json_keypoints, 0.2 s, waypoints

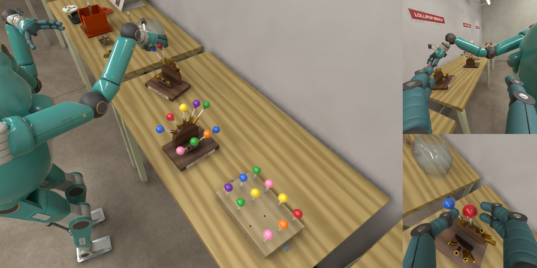R 661 212 1040, 57 52 -64, 81 -48 34, 38, tips 0 -28 145, 12 27 146, -12 25 146. L 230 354 1116, 53 -85 -7, -84 -51 -18, 126, tips 0 75 145, 12 -74 147, -12 -74 147. Base. Camera 369 -861 1690, 28 59 -76, 90 -43 0
{"right": {"points": [592.1, 149.8, 1116.6, 637.4, 225.9, 1030.7, 684.0, 198.3, 1050.0], "thumb": [0.0, -28.5, 145.0], "index": [11.5, 26.9, 146.2], "middle": [-11.5, 25.4, 145.7]}, "left": {"points": [167.0, 455.9, 1124.7, 168.8, 317.2, 1103.0, 291.8, 391.6, 1129.0], "thumb": [0.0, 75.1, 145.4], "index": [11.5, -74.1, 146.5], "middle": [-11.5, -74.1, 146.5]}, "base": [0.0, 0.0, 0.000]}

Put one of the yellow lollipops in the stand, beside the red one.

{"right": {"points": [586.4, 129.7, 1128.8, 631.6, 206.2, 1042.7, 680.1, 176.2, 1062.8], "thumb": [0.0, -29.8, 144.9], "index": [11.5, 28.4, 146.2], "middle": [-11.5, 28.0, 146.7]}, "left": {"points": [167.2, 455.7, 1124.3, 169.0, 316.9, 1102.5, 292.1, 391.3, 1128.4]}, "base": [-0.1, 0.2, 0.000]}
